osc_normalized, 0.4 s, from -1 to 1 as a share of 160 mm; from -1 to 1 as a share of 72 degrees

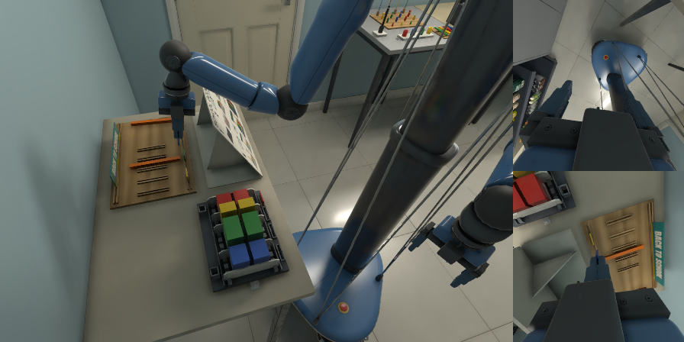R 432 -457 203, 17 2 -98, 87 -47 14, 3. L 150 223 153, 0 0 -100, 0 -100 0, 94. Base. Camera 647 171 762, -42 -51 -76, -79 61 3

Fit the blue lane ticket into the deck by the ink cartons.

[-0.005, 0.674, 0.140, -0.012, -0.055, 0.006, 1.00, 0.000, 0.000, 0.000, 0.000, 0.000, 0.000, -1.00, 0.000, 0.000, 0.000]
